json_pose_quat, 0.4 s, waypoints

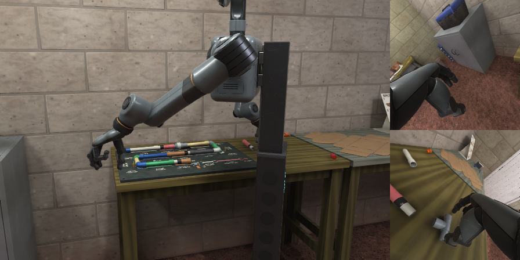R -53 -394 66, -3 1 -100, -81 -59 2, 35, tips 17 11 123, 27 82 125, 6 44 75, -13 40 66. L 385 456 184, 0 1 -100, -99 -14 0, 56, tips 16 -11 123, 27 -83 124, 6 -83 124, -13 -40 67. Base. Camera -176 1362 543, 28 -93 -23, -96 -28 0
{"right": {"position": [-0.053, -0.394, 0.066], "rotation": [0.002, 0.890, -0.455, -0.013], "gripper": 0.035, "thumb": [0.017, 0.011, 0.123], "index": [0.027, 0.082, 0.125], "middle": [0.006, 0.044, 0.075], "ring": [-0.013, 0.040, 0.066]}, "left": {"position": [0.385, 0.456, 0.184], "rotation": [0.004, -0.754, 0.656, 0.005], "gripper": 0.056, "thumb": [0.016, -0.011, 0.123], "index": [0.027, -0.083, 0.124], "middle": [0.006, -0.083, 0.124], "ring": [-0.013, -0.040, 0.067]}, "base": [0.000, 0.000, 0.000]}

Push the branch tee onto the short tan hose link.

{"right": {"position": [-0.046, -0.404, 0.058], "rotation": [-0.035, 0.880, -0.449, -0.152], "gripper": 0.023, "thumb": [0.017, 0.018, 0.123], "index": [0.026, 0.074, 0.125]}, "left": {"middle": [0.006, -0.084, 0.124]}}
